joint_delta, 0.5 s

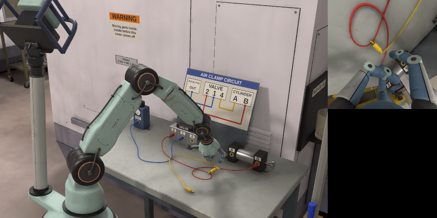R joints 26 27 105 40 22 -60, 529 -217 69, 43 0 -90, 90 0 43, 38, tips 0 28 102, 23 14 146, -23 13 147. Torso joints 278. Base. Camera -734 -939 958, 72 57 -40, 62 -78 -1

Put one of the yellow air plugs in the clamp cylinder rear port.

R466488519322441838499t500500499i500500500m500500500 B500500500
